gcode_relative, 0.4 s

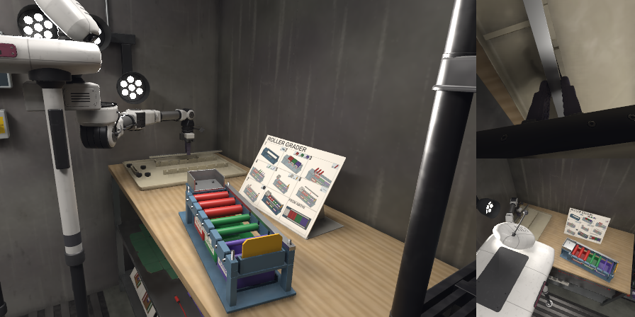R 764 456 67, 0 0 -100, -8 -100 0, 18. Base. Camera 97 -1164 516, 51 82 -27, 85 -52 4

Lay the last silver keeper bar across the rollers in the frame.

G91 G1 X-3.4 Y-85.9 Z16.7 A-0.2 B-0.3 C-7.0 S0.0
